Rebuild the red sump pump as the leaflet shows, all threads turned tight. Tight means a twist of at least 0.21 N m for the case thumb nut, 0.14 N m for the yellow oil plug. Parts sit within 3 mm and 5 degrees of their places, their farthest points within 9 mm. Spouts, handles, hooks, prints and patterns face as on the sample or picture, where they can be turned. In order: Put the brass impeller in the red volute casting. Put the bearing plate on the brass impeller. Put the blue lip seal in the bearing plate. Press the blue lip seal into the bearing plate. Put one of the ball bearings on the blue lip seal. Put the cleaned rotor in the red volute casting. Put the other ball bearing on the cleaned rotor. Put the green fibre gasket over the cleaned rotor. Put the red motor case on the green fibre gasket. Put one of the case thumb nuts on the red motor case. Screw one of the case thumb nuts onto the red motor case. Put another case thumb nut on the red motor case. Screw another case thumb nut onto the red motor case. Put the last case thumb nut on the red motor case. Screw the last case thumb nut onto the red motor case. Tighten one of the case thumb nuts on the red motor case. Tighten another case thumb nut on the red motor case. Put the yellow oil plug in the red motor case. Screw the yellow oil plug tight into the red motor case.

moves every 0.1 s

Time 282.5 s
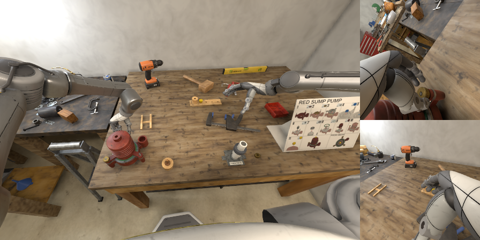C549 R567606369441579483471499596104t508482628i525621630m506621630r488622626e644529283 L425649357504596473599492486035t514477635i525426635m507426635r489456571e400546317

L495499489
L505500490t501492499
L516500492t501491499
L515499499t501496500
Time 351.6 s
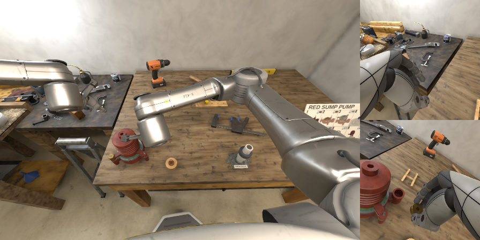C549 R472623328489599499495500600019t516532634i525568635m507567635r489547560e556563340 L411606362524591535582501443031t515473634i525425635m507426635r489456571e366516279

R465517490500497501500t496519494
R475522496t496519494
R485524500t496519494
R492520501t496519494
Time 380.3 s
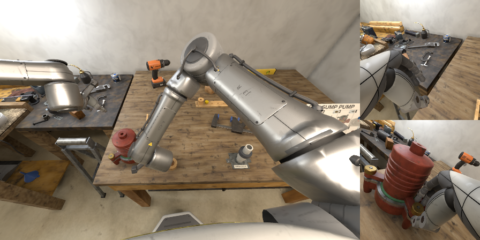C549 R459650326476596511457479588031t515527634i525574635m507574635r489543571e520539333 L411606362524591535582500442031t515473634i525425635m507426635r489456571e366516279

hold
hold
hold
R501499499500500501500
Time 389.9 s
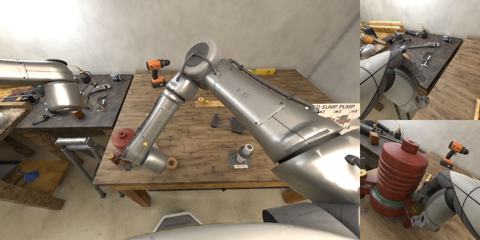C549 R459650326475596511469481593030t515527634i526574636m507574635r490544571e521541334 L411606362524591535582500442031t515473634i525425635m507426635r489456571e366515279

R502499499505483498500
R501499499501496500500
hold
hold
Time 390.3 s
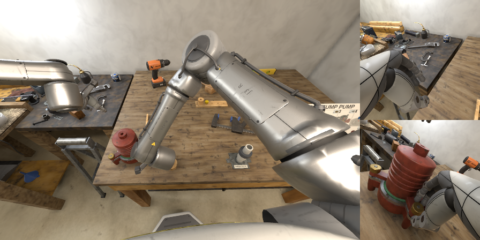C549 R459650326475596511455479586030t515527634i526574636m507574635r490544571e521538334 L411606362524591535582500443031t515473634i525425635m507426635r489456571e366515279

hold
Rt500502500i500496500m500498500
Rt501506500i500494500m500495500
hold
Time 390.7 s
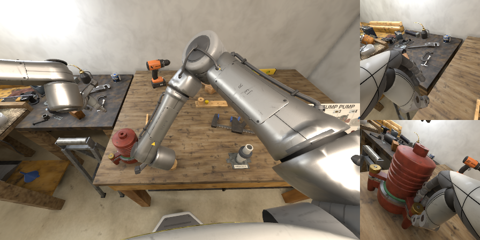C549 R459650326475596511455478587025t515530634i526571636m507572635r490544571e521538334 L411606362524591535582500443031t515473634i525425635m507426635r489456571e366515279

Rt500502500i499497499m500500499
R502500499499504501500t500504498i499495498m500499499r500500499
R501499499495521503500t501509497i498493498m499496498r500500497
R501499499490540504500t501511497i499492498
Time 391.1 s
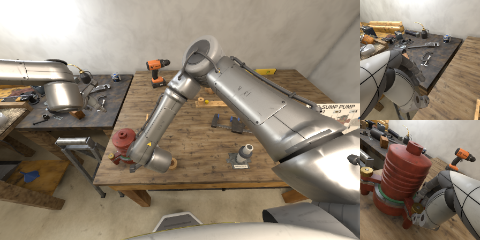C549 R459650326475596511476483595022t516532634i526570636m507570634r490544569e522541334 L411606362524591535582501443031t515473634i525425635m507426635r489456571e366515279

R501499499487548505500t501511497r499500497
R501500499487550505500t500511497m500497499r499500497
R502500499487550505500t500512497i498491498m500495499r500500497
R502500499487550505500t500512497r500500497
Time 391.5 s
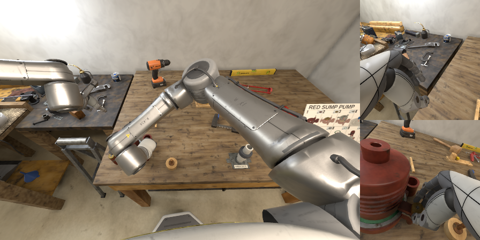C549 R459650326475596511550503587020t516533634i527569636m506569634r489544566e522555334 L411606362524591535582500443031t515473634i525425635m507426635r489456571e366515279

R502499499487549506500t500513496m500496499r500501497
R502499499487549506500t500514496m500497499r500501497
R501500498487549506500t501514496i498493498r500501497
R501500498488546505500t501514496m500498500r500501497
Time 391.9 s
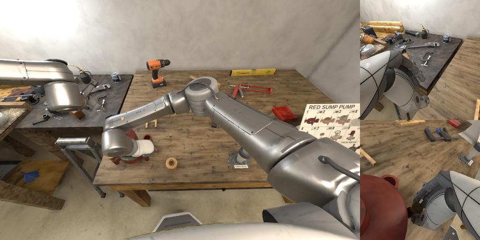C549 R459650326475596511594521527020t515531634i526569636m506567634r489545562e523568332 L411606362524591535582500443031t515473634i525425635m507426635r489456571e366515279

R502499499492528503500t501515496
R502499500497509502500t500514496m501500500r500501499
R502500500500501501500t500513497m500501500
Rt500512497i499494498
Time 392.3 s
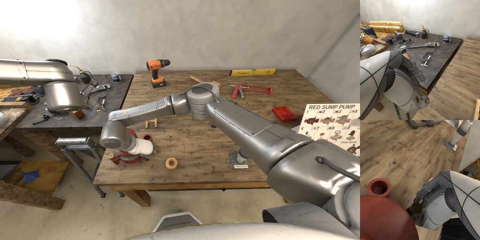C549 R459650326475596510597524509021t515531634i526569636m506567634r489546560e524572331 L411606362524591535582500443031t515473634i525425635m507426635r489456571e366515279

Rt500509498i499495499
Rt500503499i500499500
Rt500500499i500501500
Rt500500499
Rt500500499i500501500m500501500
Rt500500501i500502500m500502500
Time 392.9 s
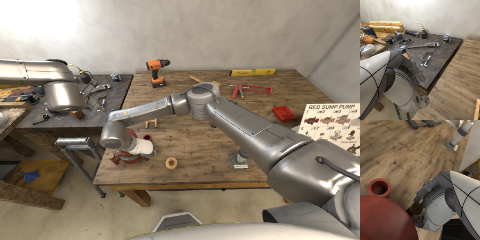C549 R459650326475596510597524510024t515528634i526570636m506568634r489546560e524572331 L411606362524591535582500442031t515473634i525425635m507426635r489456571e366515279

Rt500498500i500503500m501504500
Rt500497500i500504500
hold
Rt500499500i500503500m500502500r500499503
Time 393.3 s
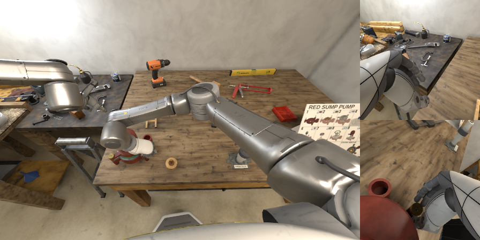C549 R459650326475596511597524510031t514526634i526574636m507571634r489546561e524572331 L411606362524591535582500443031t515473634i525425635m507426635r489456571e366515279

R501499499501496500500t500501500i499501500m500502501r500499506
R501499499506479498500
R501499499511460496500r500499506
R501498499513452495500m500501500r500499505e494475503
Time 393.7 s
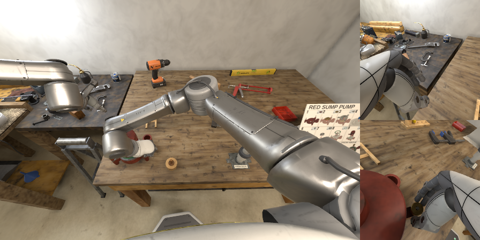C549 R459650326475596511585517551031t515527634i525575636m507573635r489545568e523566332 L411606362524591535582500443031t515473634i525425635m507426635r489456571e366515279

R502498499513450494500r500499504
R502499499513451494500
R502499500514451495500
R502499500513451495500
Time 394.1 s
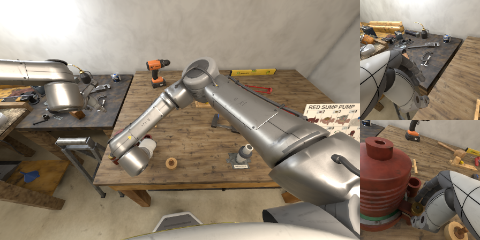C549 R459650326475596511535498594031t515527634i525575636m507574635r489544571e521554334 L411606362524591535582500443031t515473634i525425635m507426635r489456571e366516279

R501499499513451495500r500500501
R501498499513451495500
R502498499512455495500
R502499499507472497500
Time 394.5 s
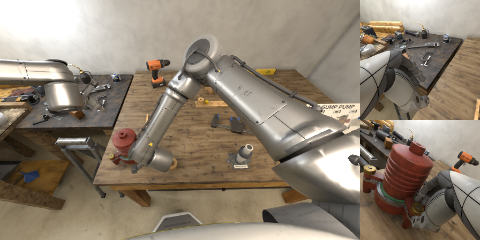C549 R459650326475596511458479588031t515527634i525575636m507574635r489544571e522540334 L411606362524591535582500442031t515473634i525425635m507426635r489456571e366516279

R501499499502490499500
hold
R501499499
Rt500501500i500497499m500499500
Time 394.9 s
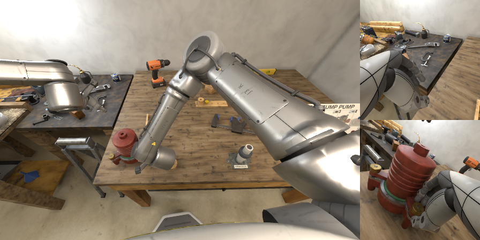C549 R459650326475596511454479586031t515527634i525575636m507574635r489544571e522539334 L411606362524591535582500443031t515473634i525425635m507426635r489456571e366516279

Rt501504500i500494499m500496500
hold
Rt501504500i500501500m500496500
Rt500501500i499500500m499500500
Rt500502499i500498499m499499499r500500499
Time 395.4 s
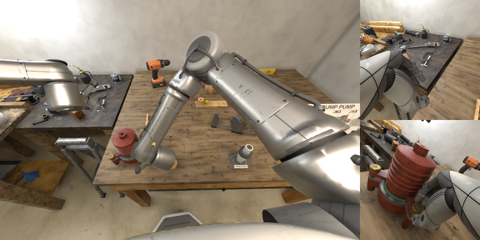C549 R459650326475596511455479587025t515531634i525573635m507571635r489544571e522539334 L411606362524591535582500443031t515473634i525425635m507426635r489456571e366516279

Rt500507498i500494499m500496498r500500497
Rt500505499i500495499m500497499
R501499499499504501500t500504499r500500497
R501499499495521503500t500505499m500497499r500500497
R501499499490540504500t500506498i499496499r500500497
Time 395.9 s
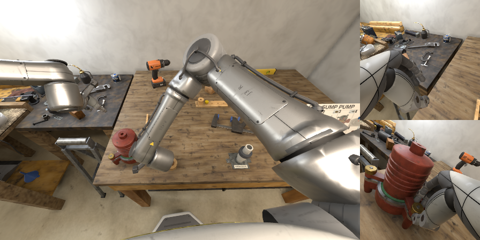C549 R459650326475596511467481593022t516532633i526571635m507570635r489544568e522541334 L411606362524591535582501443031t515473634i525425635m507426635r489456571e366516279

R501499499487549505500t500508498i499496499m500497499r500500497
R500500499487550506500t500509498i499495499m500497499r500501497
R501500499487550505500t501510497i499494498m500497499r500501497
R501500499487549505500t501511497m500496499r500501497
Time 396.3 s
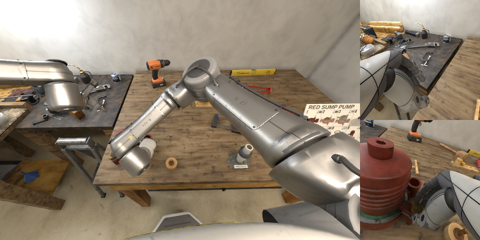C549 R459650326475596511541501591020t516533633i526571635m507568634r489545564e522555334 L411606362524591535582500443031t515473634i525425635m507426635r489456571e366516280

R500499500487549505500t501512497i499493498r500501497
R500499500487550506500t501512497
R501500500487550506500t501513497r500501498
R501500501488547505500t501513496i499494499r500501499
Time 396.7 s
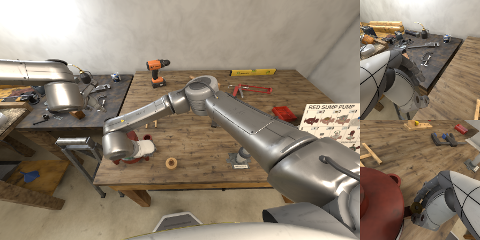C549 R459650326475596510591520537020t516532634i526570635m507567634r489546561e523568332 L411606362524591535582500443031t515473634i525425635m507426635r489456571e366516280

R501500501493529503500t501514496
R502500501498510502500t501514496i499495499m500499500
Rt501514496
Rt501513496
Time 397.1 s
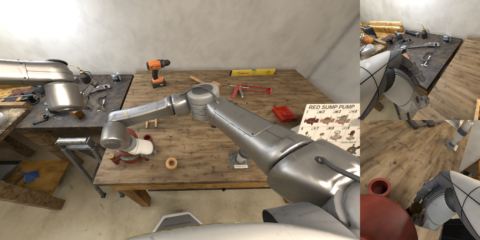C549 R459650326475596511597524510020t515531634i526569635m507567634r489547560e525572332 L411606362524591535582501443031t515473634i525425635m507426635r489456571e366516280

Rt501510497i499496499
Rt500503499i500499500m500499500
Rt500499500i500501500m500501500
hold
Ri500501500m500502500
R501499500t500501500i500502500m500502500
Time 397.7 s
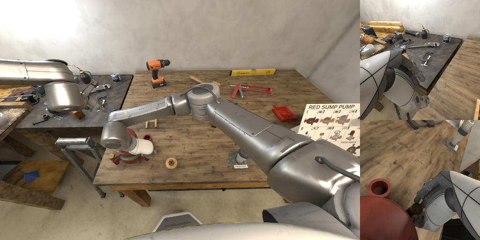C549 R459650326475596511597524510025t515528634i526570635m507568634r489547560e525572331 L411606362524591535582500443031t515473634i525425635m507426635r489456571e366516279

Rt500499500i500503500m500503500
Ri500502500
hold
hold
R501499499500496499500
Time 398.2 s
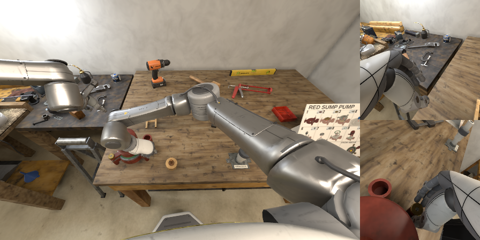C549 R459650326475596511596524511028t515527634i526573635m507570634r489547560e525572331 L411606362524591535582500443031t515473634i525425635m507426635r489456571e366516279

R500499499503478494500
R499499499506458489500
R499499500508449488500m500501500r500499502
R501498500508448491500i500501500m500503501r500499505e495473503
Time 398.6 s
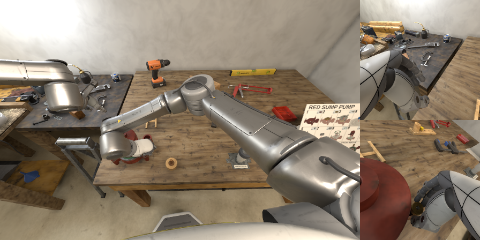C549 R459650326482598507585512552028t515527634i526573635m507570634r489547560e519564331 L411606362524591535582500443031t515473634i525425635m507426635r489456571e366516279

R502498499508448494500r500499506
R502499499508447496500r500499506
R502499500508448497500m500501501r500499505
R502499499507452497500r500498505
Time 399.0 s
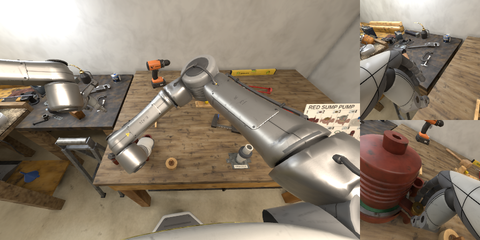C549 R459650327486599507511495599030t515527634i526574635m507573635r489545568e521550334 L411606362524591535582501442031t515473634i525425635m507426635r489456571e366516279

R501499498504470498500m500501500
R501498499
hold
hold
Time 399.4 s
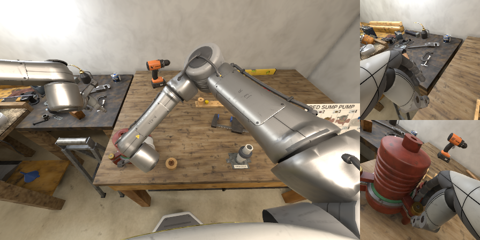C549 R459650326486599506484491598030t515527634i526574635m507574635r489543571e523545335 L411606362524591535582500443031t515473634i525425635m507426635r489456571e366516279

hold
R501499499500500500500
Rt501504500i500498500m500497500
R501499500t501505500i500497500m500496500
Rt501505500m500496500
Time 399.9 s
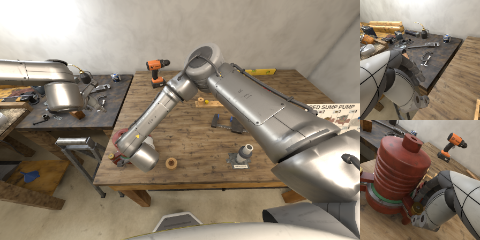C549 R459650327486599506485492598026t515530634i526572635m507572635r489543571e523545335 L411606362524591535582500443031t515473634i525425635m507426635r489456571e366516279

R501499500t501504500i500497500m500496500
Rt500499500i500497500m500496500
Ri500496501m500496501
Rt500502499i499501500m499500500
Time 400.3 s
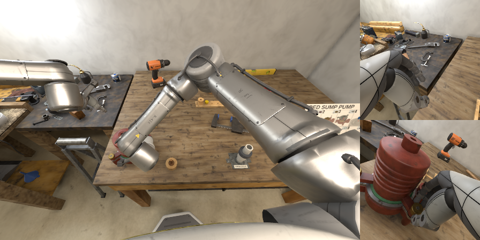C549 R459650327486599506485492598023t515529635i526570635m507568636r489543571e523545335 L411606362524591535582500443031t515473634i525425635m507426635r489456571e366516279

Rt502521494i498493498m499493497r500500499
Rt505539484i497485494m499485492r500500497
Rt507549475i497477491m499479489
R501499500499506501500t506546476r500500497
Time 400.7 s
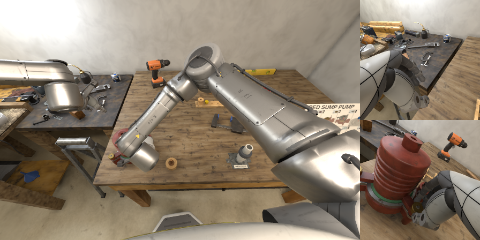C549 R459650327486599506486492599017t516534634i526569635m504565634r489543568e523545335 L411606362524591535582501443031t515473634i525425635m507426635r489456571e366516280

R500499500498516502500t506546476i496476490m500480489r500500497
R499499500497523502500t506545476i495475490m502484492r500500497
R499499501497526501500t506545476i495474489m502486493r500500497
R499499501497527502500t505545475m502486493r500501497
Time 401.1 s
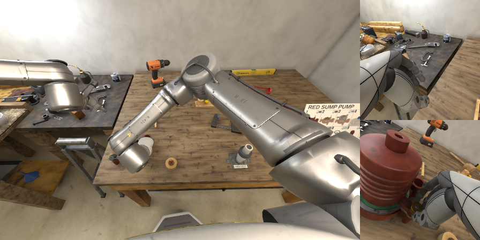C549 R459650327487599506520496598015t516534634i527569635m504562633r489543565e520551334 L411606362524591535582501443031t515473634i525425635m507426635r489456571e366516280

R499499501497526502500t505546475r500501497
R499499501496526502500t505546475i494475489r500501497
R499499501496526503500t505546475r500501498
R499499501496527503500t505546475
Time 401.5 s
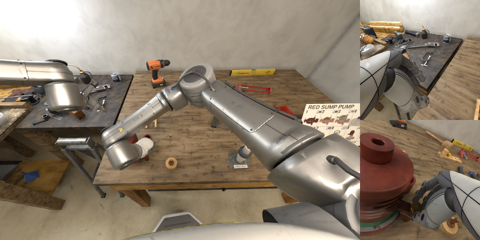C549 R459650326486599506555503583015t516534634i529568635m505563633r489545561e519557332 L411606362524591535582501443031t515473634i525425635m507426635r489456571e366516280

R499499502497527502500t505546475r500502499
R499499502497526502500t505546475e501519497
R500499502497526503500t505546475
R500499502497521503500t505546475
